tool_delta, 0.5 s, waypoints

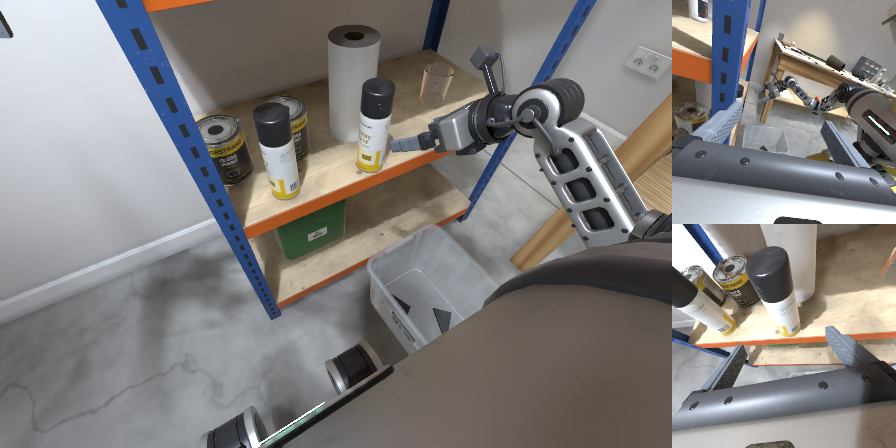R 154 344 454, -51 63 59, 78 4 63, 110. L -268 92 221, 94 15 30, 32 -14 -94, 110. Camera 1024, 0 81 59, 100 0 0

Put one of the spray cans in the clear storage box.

R485500523497492497500 L500500500
